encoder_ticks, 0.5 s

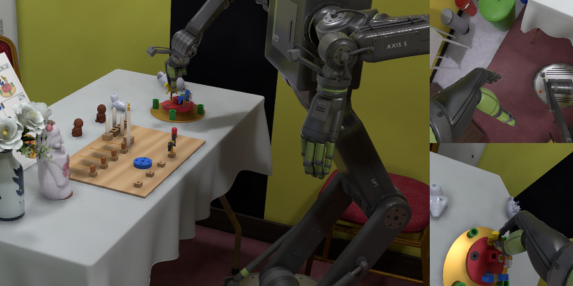R joints 81 89 -124 113 -144 77 -48, 269 -553 816, -6 -5 -100, 5 -100 5, 1, tips 17 33 124, 18 53 126, 7 45 62, -10 43 56, -22 42 51. L joints 65 132 -69 136 101 -77 41, 140 430 1030, -46 -32 -83, -68 -47 56, 96, tips 15 12 123, 21 -106 124, 4 -106 125, -13 -107 122, -28 -104 102. Torso joints 451. Base. Camera 721 1685 1635, -24 -88 -41, -97 24 6
2971,3063,636,3329,411,2929,1503,1,17,33,124,18,53,126,7,45,62,-10,43,56,-22,42,51,2786,3550,1262,3601,3195,1168,2519,96,15,12,123,21,-106,124,4,-106,125,-13,-107,122,-28,-104,102,451,0,0,2048

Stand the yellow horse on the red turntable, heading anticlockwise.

2968,3054,636,3316,434,2925,1512,0,21,63,111,22,24,110,7,45,63,-10,43,56,-21,42,51,2785,3550,1263,3601,3195,1167,2520,96,15,12,123,21,-106,124,4,-106,125,-13,-107,122,-28,-104,102,451,0,0,2048
